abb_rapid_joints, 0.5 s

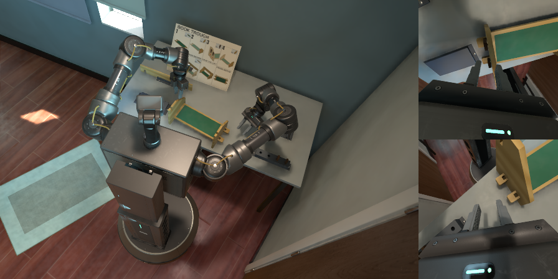R joints 105 39 -127 85 -73 48 -18, 459 -327 124, -49 32 -81, 53 85 1, 36. L joints 109 4 -121 82 -64 35 133, 528 75 151, -22 -3 -98, -55 -82 15, 32. Torso joints 718. Base. Camera -431 -278 1569, 47 6 -88, 32 -94 10
T_ROB_R: MoveAbsJ [104.7,39.3,-127.5,85.4,-72.7,48.2,-17.8], vmax, fine, tool0;
T_ROB_R: g_MoveTo 35.7;
T_ROB_L: MoveAbsJ [108.9,4.3,-121.0,82.1,-64.1,35.2,132.8], vmax, fine, tool0;
T_ROB_L: g_MoveTo 31.7;
Set_torso [718.0];
Set_base [0.0,0.0,0.0];

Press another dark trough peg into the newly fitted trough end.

T_ROB_R: MoveAbsJ [106.2,55.5,-127.6,86.4,-73.6,46.0,-12.8], vmax, fine, tool0;
T_ROB_L: MoveAbsJ [109.9,12.8,-121.3,93.8,-53.8,26.3,118.5], vmax, fine, tool0;
